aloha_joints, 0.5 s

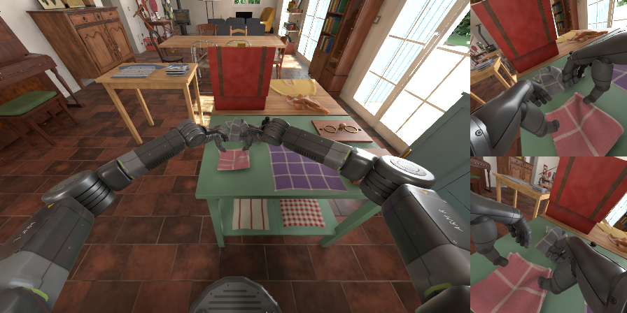R joints 80 27 -82 78 49 -42 60, 662 -38 64, 13 36 -92, 97 13 19, 46, tips 15 17 124, 21 77 125, 4 77 125, -12 77 122, -28 79 109. L joints 72 27 -69 81 46 -48 53, 654 44 65, 13 -36 -92, -97 14 -19, 45, tips 15 -17 124, 21 -77 125, 4 -77 126, -12 -77 121, -27 -80 109. Torso joints 237. Base. Head 0 40. Camera 125 0 527, 70 0 -71, 0 -100 0
[1.252, 0.475, -1.208, 1.413, 0.801, -0.838, 0.930, 0.47, 0.015, -0.017, 0.124, 0.021, -0.077, 0.125, 0.004, -0.077, 0.126, -0.012, -0.077, 0.121, -0.027, -0.080, 0.109, 1.393, 0.473, -1.429, 1.366, 0.862, -0.737, 1.055, 0.48, 0.015, 0.017, 0.124, 0.021, 0.077, 0.125, 0.004, 0.077, 0.125, -0.012, 0.077, 0.122, -0.028, 0.079, 0.109, 0.237, 0.000, 0.000, 0.000, -0.001, 0.699]

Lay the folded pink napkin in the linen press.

[1.000, 0.568, -1.106, 1.685, 0.185, -0.704, 1.180, 0.47, 0.015, -0.017, 0.124, 0.021, -0.077, 0.126, 0.004, -0.077, 0.126, -0.012, -0.077, 0.121, -0.027, -0.080, 0.109, 1.155, 0.548, -1.306, 1.631, 0.137, -0.713, 1.385, 0.47, 0.015, 0.017, 0.124, 0.021, 0.077, 0.125, 0.004, 0.078, 0.125, -0.012, 0.077, 0.121, -0.028, 0.080, 0.109, 0.237, 0.000, 0.000, 0.000, -0.001, 0.699]
